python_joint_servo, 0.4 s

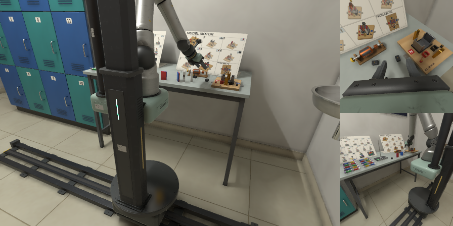R joints -29 25 -49 139 -6 -23 -152, 503 -170 869, 64 -38 -66, -50 -86 1, 54. Torso joints 428. Base. Camera -733 -447 1141, 83 33 -44, 38 -92 2
arm.servo_j([-0.501, 0.433, -0.847, 2.419, -0.108, -0.393, -2.658])
arm.gripper.move(0.054)
torso.move(0.428)
base.move(0.000, 0.000, 0.000)

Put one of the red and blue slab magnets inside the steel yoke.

arm.servo_j([-1.063, 0.630, -1.159, 2.454, 0.448, -0.240, -2.693])
